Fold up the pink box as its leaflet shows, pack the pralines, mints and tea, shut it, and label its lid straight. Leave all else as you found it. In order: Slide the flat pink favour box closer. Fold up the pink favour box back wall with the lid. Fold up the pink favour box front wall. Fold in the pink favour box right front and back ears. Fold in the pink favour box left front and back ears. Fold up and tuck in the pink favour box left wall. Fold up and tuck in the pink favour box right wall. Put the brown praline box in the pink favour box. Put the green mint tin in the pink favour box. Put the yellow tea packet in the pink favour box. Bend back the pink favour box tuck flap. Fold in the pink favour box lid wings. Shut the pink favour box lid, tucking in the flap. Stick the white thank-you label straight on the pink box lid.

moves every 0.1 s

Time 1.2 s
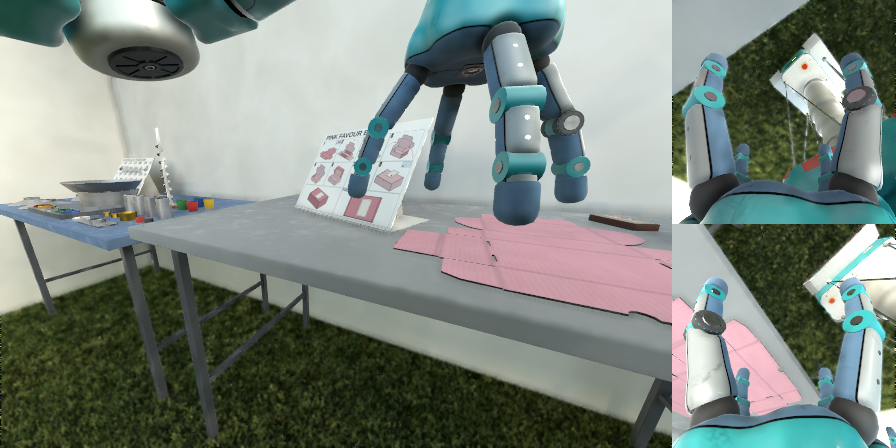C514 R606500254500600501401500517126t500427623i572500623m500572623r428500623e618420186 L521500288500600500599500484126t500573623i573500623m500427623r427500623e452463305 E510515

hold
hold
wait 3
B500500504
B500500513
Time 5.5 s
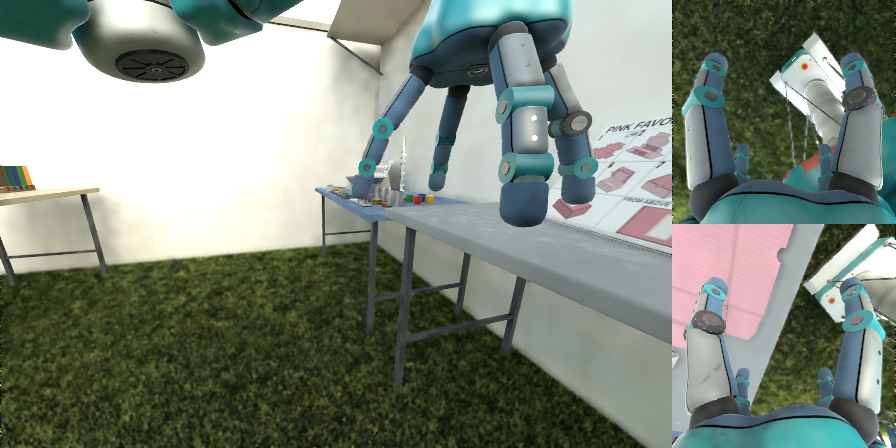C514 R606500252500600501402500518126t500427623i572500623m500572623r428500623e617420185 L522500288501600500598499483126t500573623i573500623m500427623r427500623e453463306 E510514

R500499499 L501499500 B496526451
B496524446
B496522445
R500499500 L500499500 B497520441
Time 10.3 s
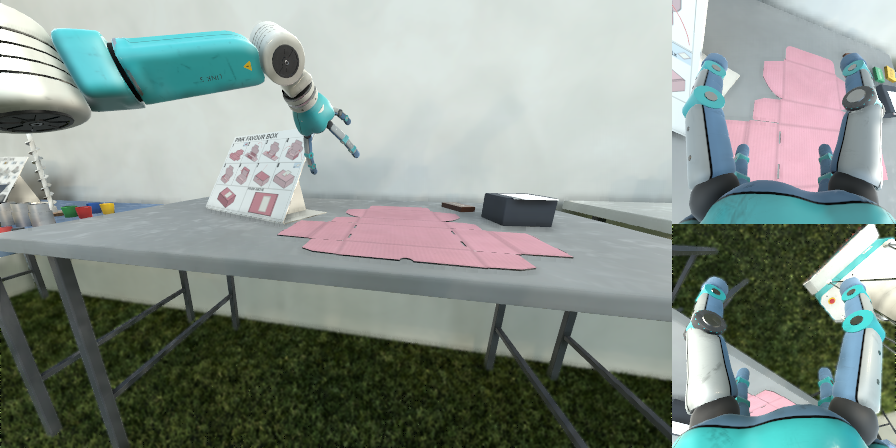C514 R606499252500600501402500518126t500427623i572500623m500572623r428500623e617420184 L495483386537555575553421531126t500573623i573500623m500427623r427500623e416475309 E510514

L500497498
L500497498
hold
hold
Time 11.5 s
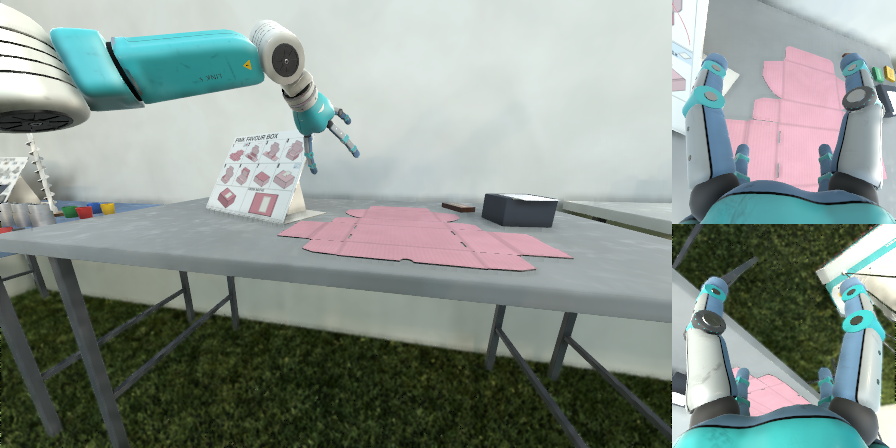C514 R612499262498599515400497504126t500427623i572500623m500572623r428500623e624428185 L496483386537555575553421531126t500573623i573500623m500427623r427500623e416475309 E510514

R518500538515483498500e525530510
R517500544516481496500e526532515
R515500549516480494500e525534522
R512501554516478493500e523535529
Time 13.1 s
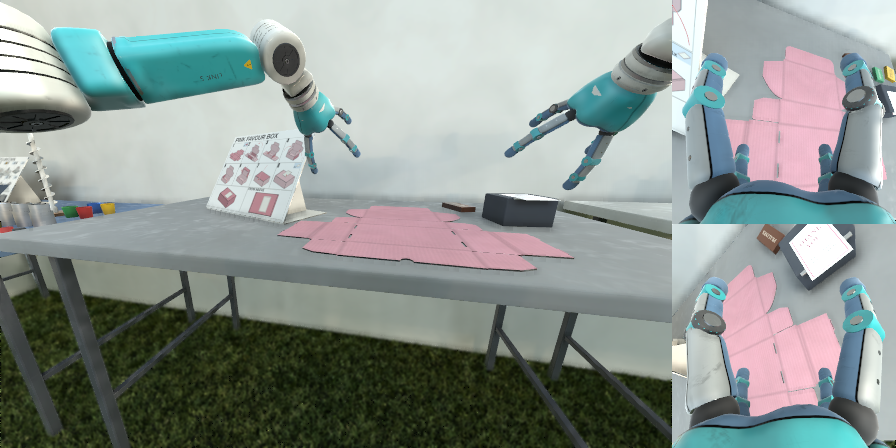C514 R594489355502562578507578438126t500427623i572500623m500572623r428500623e629454250 L496483386537555575553421531126t500573623i573500623m500427623r427500623e416475308 E510514

R475484521507489483500e483493520
R480486515506492487500e486493515
R487490509504495491500e490495510
R493494504502497496500
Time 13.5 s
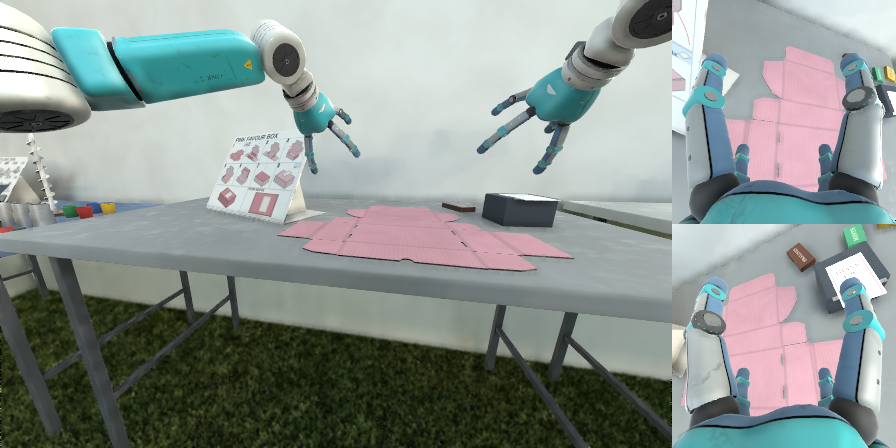C514 R586484363504555583531579447126t500427623i572500623m500572623r428500623e622451257 L496483386537555575553421531126t500573623i573500623m500427623r427500623e416475309 E510514

hold
hold
hold
hold
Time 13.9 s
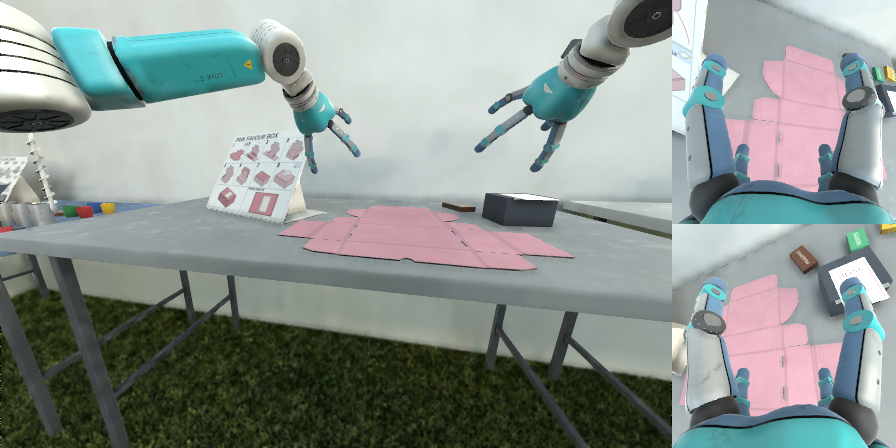C514 R585483363503554584532579448126t500427623i572500623m500572623r428500623e622451257 L496483386537555575553421531126t500573623i573500623m500427623r427500623e416475309 E510514

hold
hold
R500498498
R501497498
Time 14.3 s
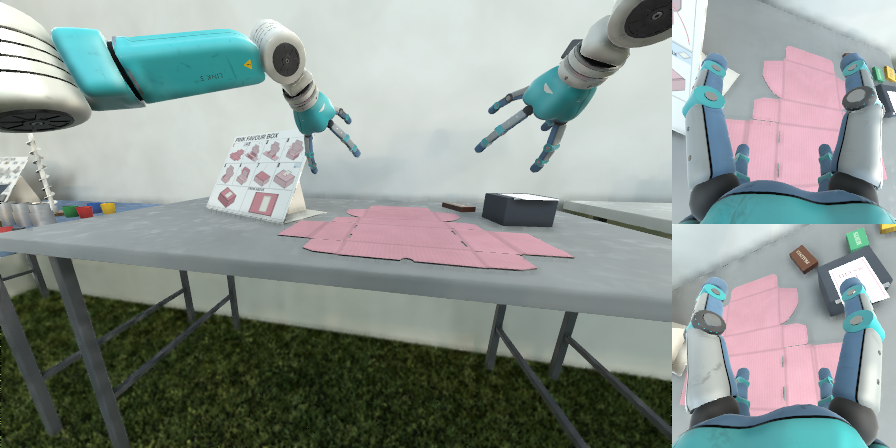C514 R585483363503555584532579447126t500427623i572500623m500572623r428500623e622451257 L496483386537555575553421531126t500573623i573500623m500427623r427500623e416475309 E510514

hold
R500498499
hold
hold
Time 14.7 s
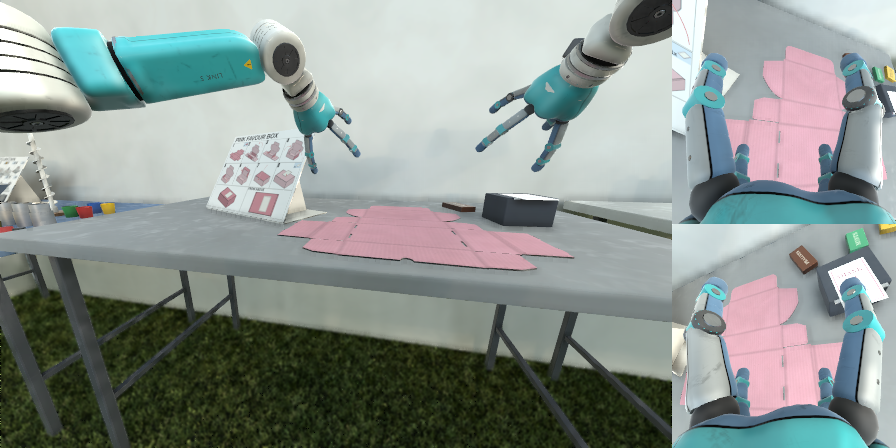C514 R585483363503555584532579448126t500427623i572500623m500572623r428500623e622451257 L496483386537555575553421531126t500573623i573500623m500427623r427500623e416475309 E510514

R499504499e503521504 L500504500e501509501
R499513499e506547507 L500513500e501520502
R500520500e506560509 L500520500e501527503
R500516500e503556508 L500517500e500525503
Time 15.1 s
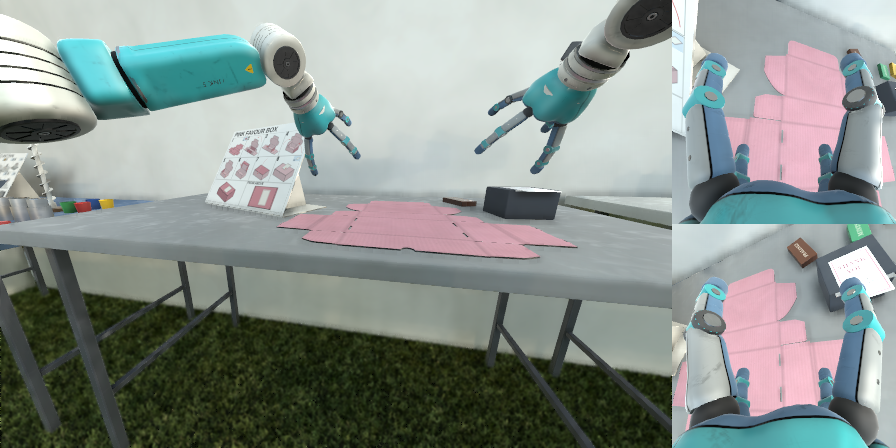C514 R585484363503555583532579447126t500427623i572500623m500572623r428500623e624461259 L496484386537555575553421531126t500573623i573500623m500427623r427500623e417476309 E510514

R500509498e500545507 L499509498e500518503
R500501498e499530505 Le500508501
Re498514503
L500497498
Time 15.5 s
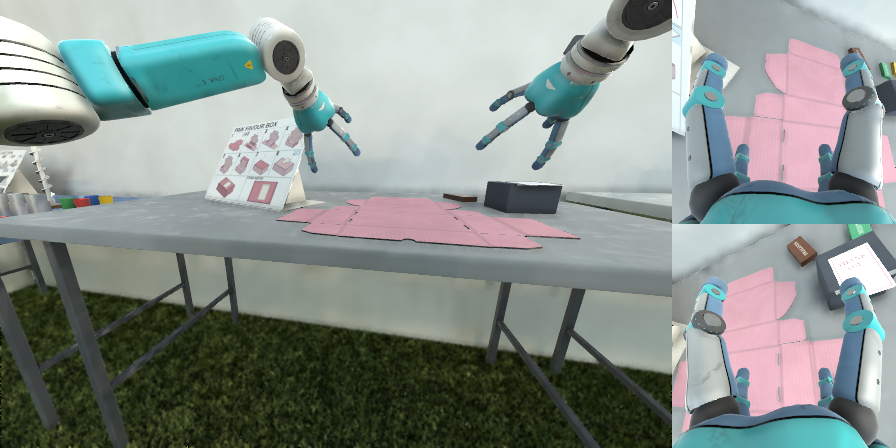C514 R585483363503555584532579447126t500427623i572500623m500572623r428500623e624472261 L496483385537555575553421531126t500573623i573500623m500427623r427500623e417478310 E510514

hold
hold
R501506512500499498500t500505500i495500500m500495500r505500500 L502506512501501501500t500495500i495500500m500505500r505500500
R501513525500498497500t500512500i488500500m500488500r512500500 L505514524501502502500t500488500i488500500m500512500r512500500
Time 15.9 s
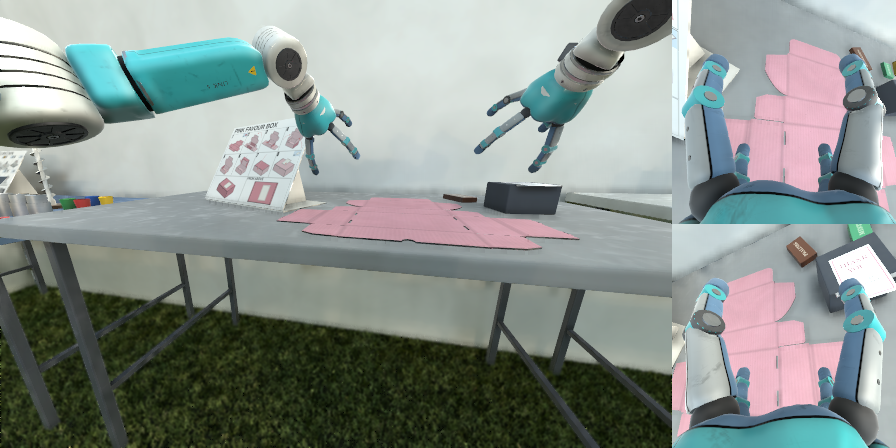C514 R586485366503555584534578448126t500430623i570500624m500570624r430500624e623473262 L496485389537554575554422530126t500570623i570500623m500430624r430500623e418478310 E510514

R501518531500498497500 L506518529501502503500t500488500i488500500m500512500r512500500
R502516530500498497500t500510499i490500499m500490499r510500499 L506517528502501503500t500490500i489500500m500511500r511500500
R502515527501498497500t500507500i497500500m500497500r503500500 L505516525502501502500t500494500i496500500m500504500r504500500
R501517526501498498500t500506500i496500500m500496500r504500500 L505518523501501502500t500495500i496500500m500504500r504500500
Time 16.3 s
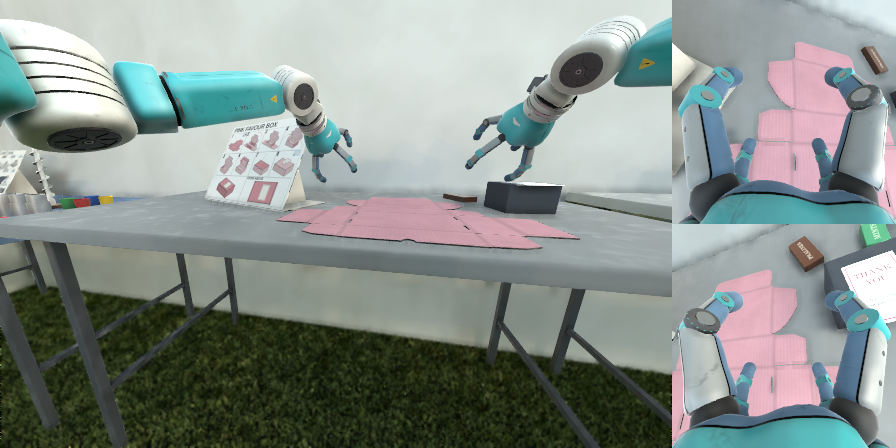C514 R586493379503554584539577449102t500443623i559500623m500559623r441500623e616476269 L499493401537555575558423528102t500557624i558500624m500442624r442500624e427479311 E510514

R501519522500498498500t500499501i494500501m500494501r506500501 L504519519501501502500t500499500i496500500m500504500r504500500
R501518516t500509501i475500499m500475499r525500499 L503519514t500492501i477500499m500523499r523500499
R500518509t500501500i498500500m500498500r502500500 L501520508501501501500t500499500i498500500m500502500r502500500
R500520504t500505500i493500500m500493500r507500500 L500520503t500492500i488500500m500512500r512500500
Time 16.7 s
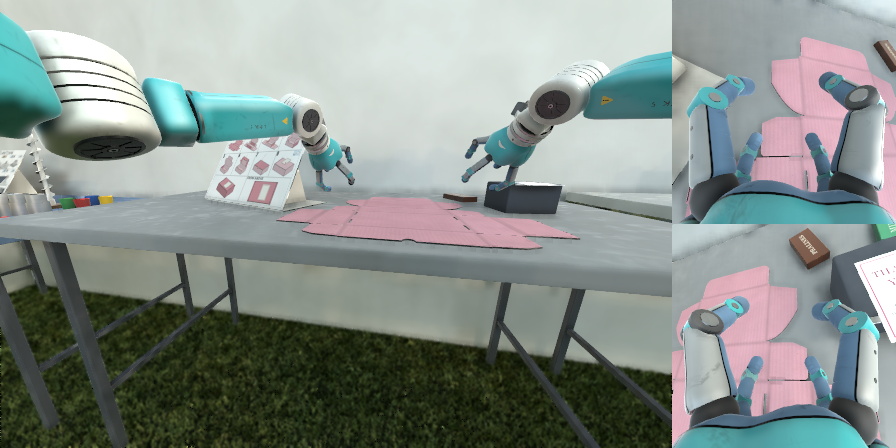C514 R587502386503555584540576449085t500448624i546500624m500546624r454500624e610480273 L500503407537555575560424526086t500553624i547500624m500453624r453500624e435481310 E510514

R500521501t500497499i510500499m500510499r490500499 L500519500t500503499i509500500m500491500r491500500
R500519499i507500499m500507499r493500499 L500517499
R500510499 L500511499
R500503499 L500503499i504500499r496500499
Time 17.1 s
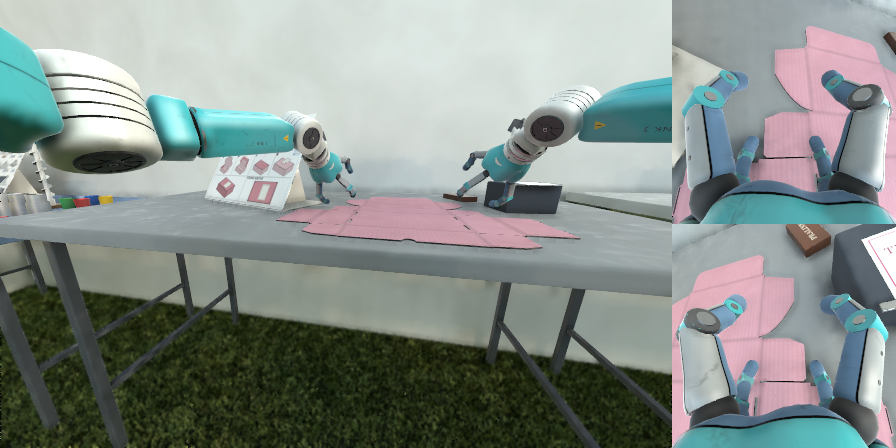C514 R587509386503555584540576449095t500445623i554500623m500554623r446500623e609484273 L500509407537555575560424526095t500555623i553500624m500447624r447500624e435485310 E510514

hold
R500498499500500499500
R500498499
R500500499 L500500499
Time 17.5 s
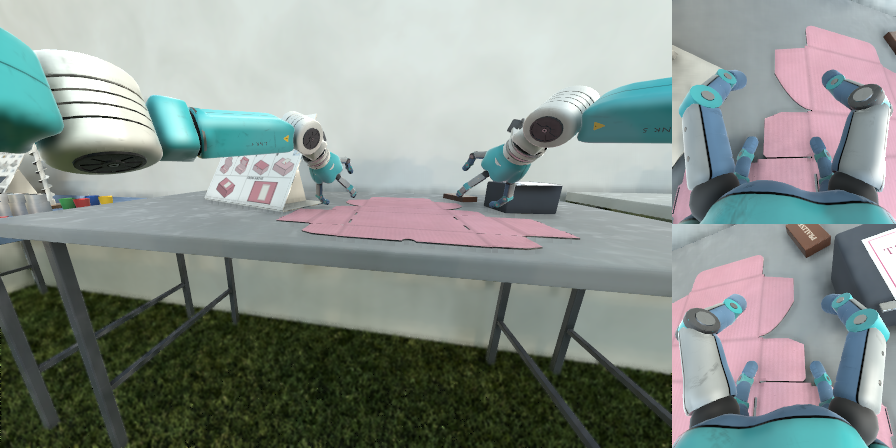C514 R587509386503555584541576449096t500445623i554500623m500554623r446500623e609484273 L500509407536555575560424526096t500555623i554500623m500446624r446500623e435485310 E510514

R500503499 L500503499
R500504499 L500505499
R500504499 L499504499
R500504499 L499504499
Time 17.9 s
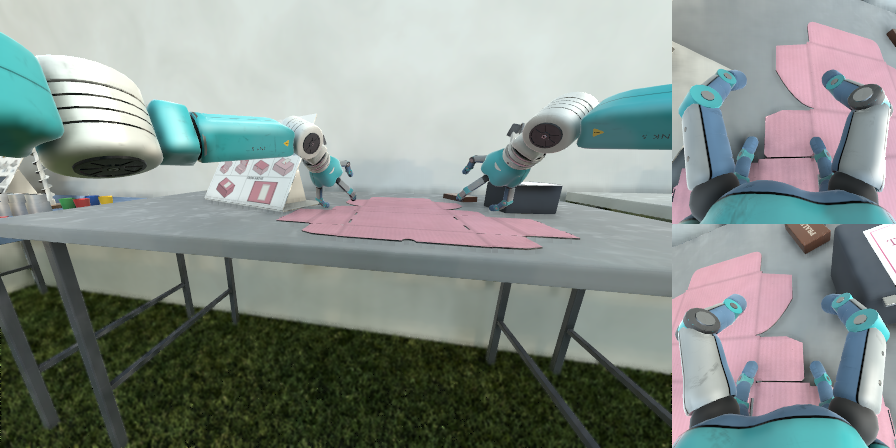C514 R587511386503555584541576449096t500445623i554500623m500554623r446500623e609485273 L500511407536555575560424526096t500555623i554500623m500446624r446500623e435486310 E510514

R499504499 L500504499
R499504500 L500504499
R500504499 L500504499
R500497499 L500498499
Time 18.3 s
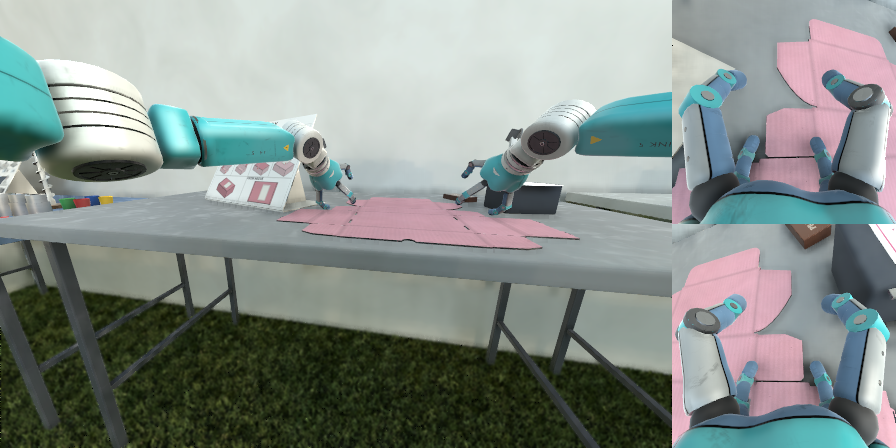C514 R587514386503555584541576449096t500445623i554500623m500554623r446500623e609486273 L500513407536554576560424526092t500555623i554500623m500449624r446500623e435487310 E510514

Lm500496499
Lm500495499
hold
hold
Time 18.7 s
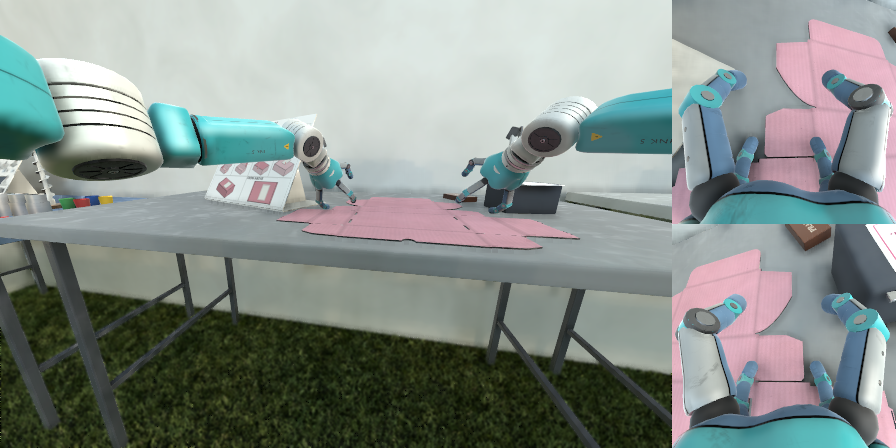C514 R587513386503555584541576449096t500445623i554500623m500554623r446500623e609486273 L500513407536555575560424526095t500555623i554500623m500446623r446500623e435487310 E510514

hold
R500499499
R500501499 Lm500497500
R500503499
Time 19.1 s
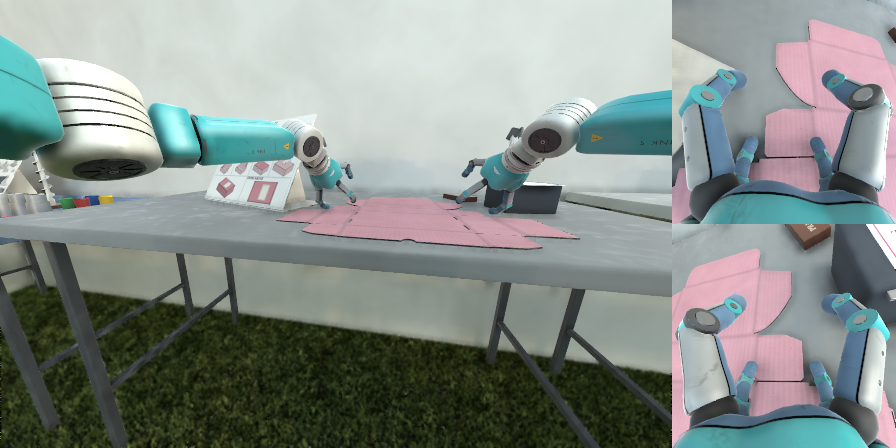C514 R587513386503555584541576449096t500445623i554500623m500554623r446500623e609486273 L500513407536555575560424526095t500555623i554500623m500446623r446500623e435487310 E510514

R500504500
R500505500
R500505499
R500498499 Lm500496500
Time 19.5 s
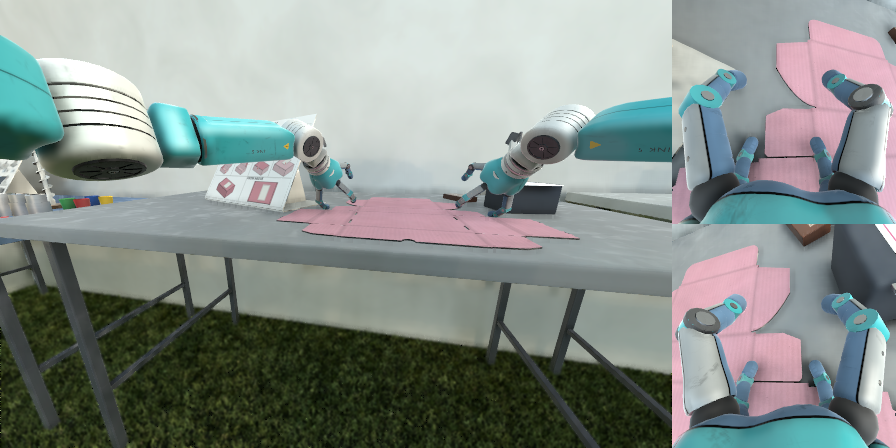C514 R587515386503555584541576449093t500445623i554500623m500552623r446500623e609487273 L500512407536555575560424526096t500555623i554500623m500446623r446500623e435487310 E510514

hold
Rm500503500
Rm500501500
hold
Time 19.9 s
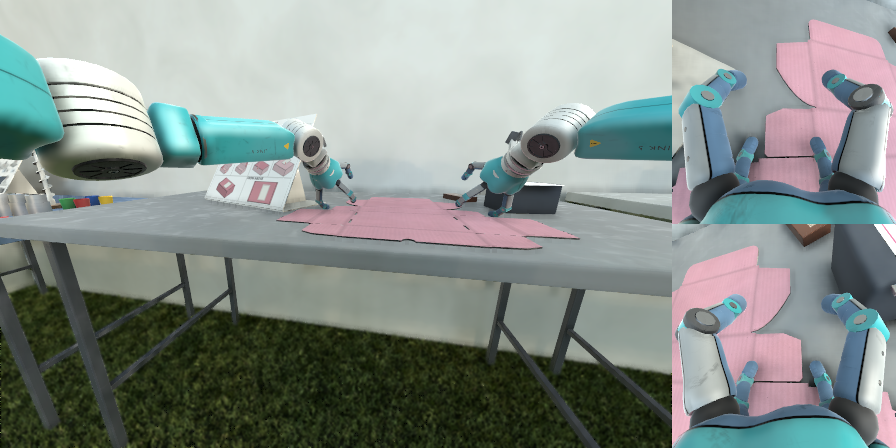C514 R587515386503555584541576449095t500445623i554500623m500554623r446500623e609487273 L500512407536555575560424526096t500555623i554500623m500446623r446500623e435487310 E510514

Rm500501500
hold
R498499495 L499499495
R496499488501499501500 L497498488
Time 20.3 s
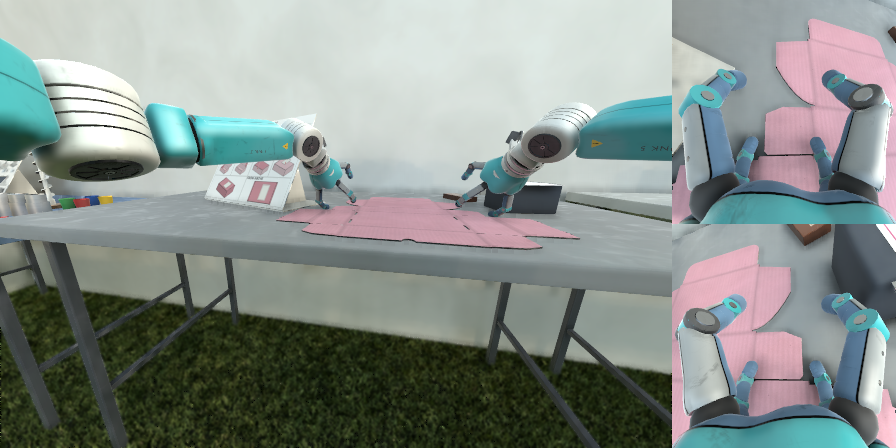C514 R586515384503555584541576449095t500445623i554500623m500554623r446500623e609487272 L500512405536555575560424526096t500555623i554500623m500446623r446500623e434487310 E510514

R495498480 L494498479500499499500
R494498473500499500500 L493499470
R492499469m500502500 L492499466500499500500m500496499
R493500468500499500500m500503500 L492499465500498500500
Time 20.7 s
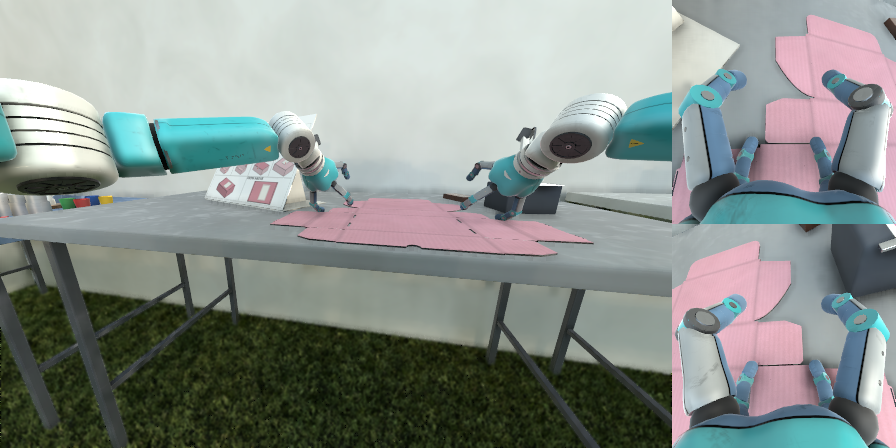C514 R583515373501554584542576450094t500445623i554500623m500552623r446500623e617489266 L497512393535554576560424527096t500555623i554500623m500445623r446500623e422491309 E510514

R493500468500499501500 L493499465
R493499468500499501500m500505500 L492499465
R493499468500499500500 L492499465500499500500
R493500469500499500500m500505499 L492499466
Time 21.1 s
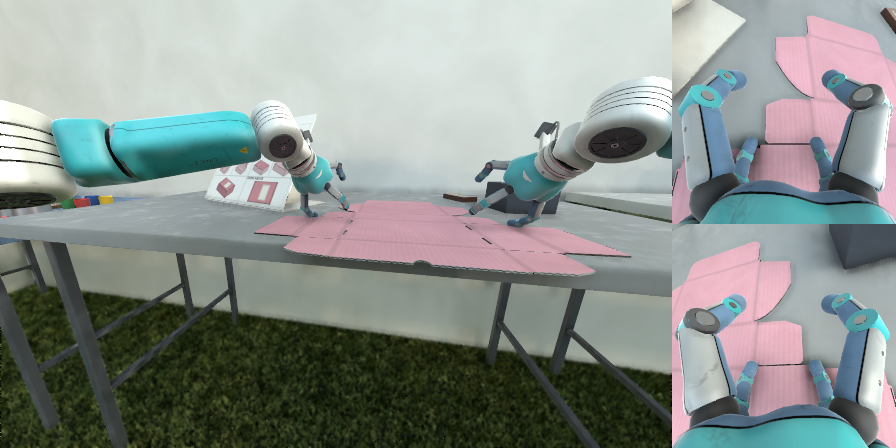C514 R580514360500554584542576451094t500445623i554500623m500553624r446500623e624490259 L494512378534554577559424527097t500555623i554500623m500445623r446500623e411495306 E510514

R493500469m500506499 L493499466500499500500
R493500469499499500500e512498485 L492499466
R494500473m500507499e510496488 L494498471
R496500479 L496498479m500497500
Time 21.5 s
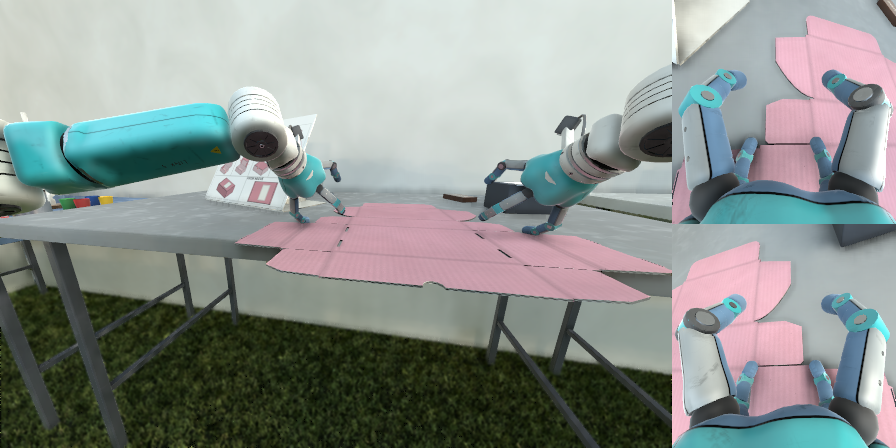C514 R578514348499554584543576451094t500445623i554500623m500553623r446500623e629490253 L491512365534554577559424528097t500555623i554500623m500444623r446500623e405497303 E510514

R498500488m500507499 L497499488
R499500495 L499499495
Rm500508499 Lm500498500
hold
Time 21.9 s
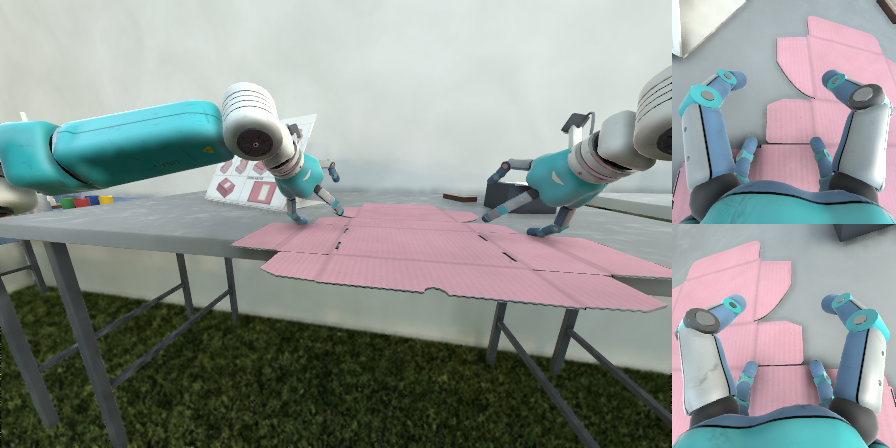C514 R577514346499554584543576451095t500445623i554500623m500553623r446500623e630490251 L490512363533554577559424528097t500555623i554500623m500444623r446500623e403498303 E510514

R500500500500500501500m500508499 L500499499500499499500
R505497503500502505500 L498496502498496495500
R511494507500506511500m500508499 L494493506496492490500
R514494510500509515500m500508499 L492493510494490487500m500500499
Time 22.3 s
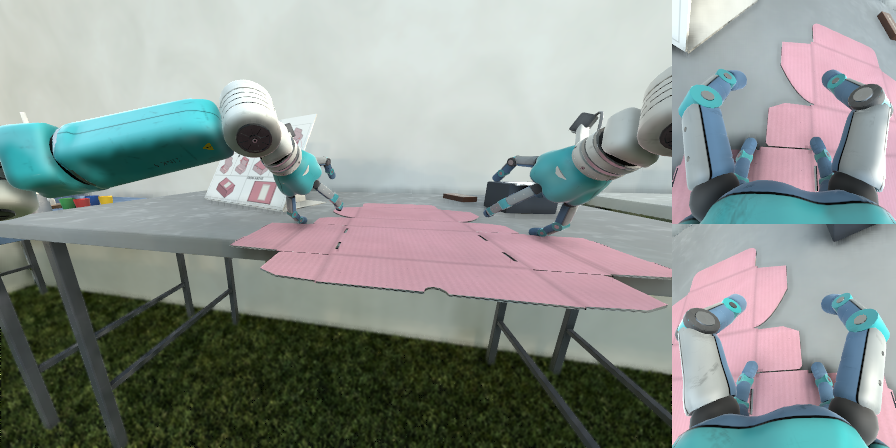C514 R580513347498554584532580449100t500445623i554500623m500558623r446500623e631490250 L488511365533554577549420536098t500555623i554500623m500443623r446500623e403498302 E510514

R513497510500510516500m500505499 L491497512494489486500m500502500
R511500506500509515500m500502500 L492500509495490486500
R508501502500508513500m500501500 L493501504496492488500
R504501497500506508500m500501500 L495500498497495492500
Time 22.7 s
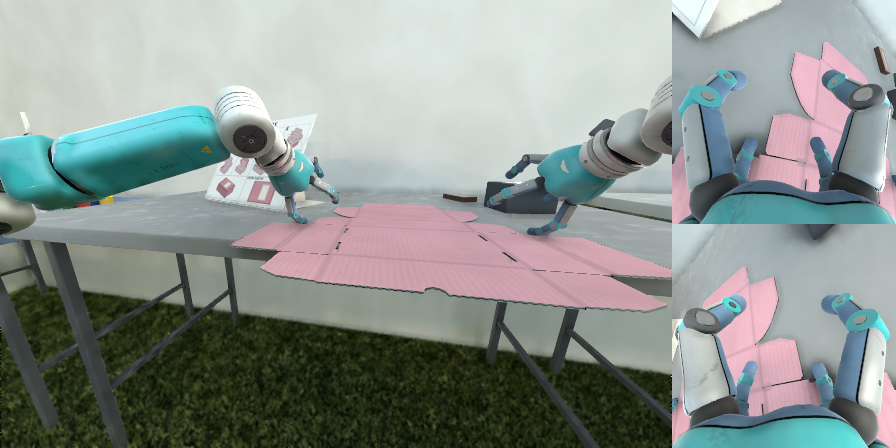C514 R584513349498554584508584446099t500445623i554500623m500557623r446500623e631493249 L485511368533554577528416547096t500555623i554500623m500445623r446500623e403502301 E510514

R500501493m500501500 L497499494
R498500490501501501500m500502500 L498498492
R498500488m500502500 L499498492
R499500491500501500500 L500498494
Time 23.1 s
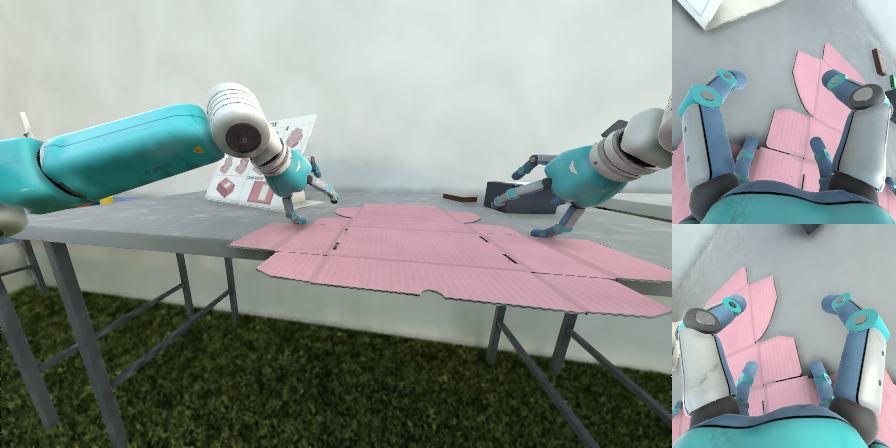C514 R584513346498554584506584446096t500445623i554500623m500554623r446500623e632494247 L485511365533554577526416548096t500555623i554500623m500446623r446500623e402504300 E510514

hold
R500499499
hold
Rt500501500i498500500m500502499r502500500 Lt500498500i498500500m500501500r502500500
